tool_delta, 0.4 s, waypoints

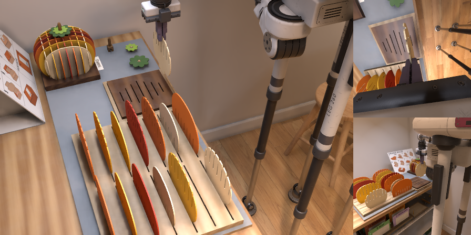R -44 765 1177, 0 100 0, 93 0 36, 2. Base. Camera 1016, 0 69 72, 100 -1 0

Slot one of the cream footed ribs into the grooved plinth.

R511501567500500500498 B500500500
